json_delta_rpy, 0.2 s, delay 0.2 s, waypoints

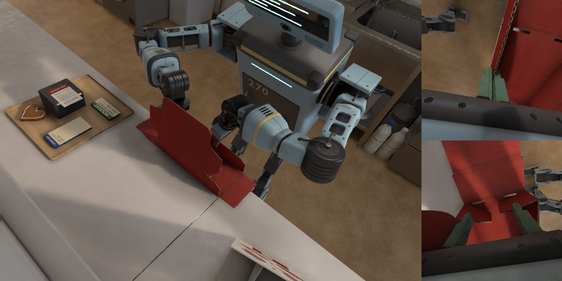R 435 -185 72, -1 -1 -100, -100 1 1, 73. L 356 -34 50, 2 -18 -98, 100 -1 2, 3. Base. Camera 991 341 890, -56 -35 -75, -65 75 13

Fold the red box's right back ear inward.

{"right": {"position": {"x": -2.1, "y": 1.1, "z": -8.8}, "rotation": {"roll": 0.2, "pitch": 0.7, "yaw": 0.0}, "grip": 0.67}, "left": {"position": {"x": 1.0, "y": -0.5, "z": 1.3}, "rotation": {"roll": 0.0, "pitch": -0.5, "yaw": -0.2}, "grip": 0.13}, "base": {"forward": -0.2, "left": -0.3, "turn_left": 0.0}}
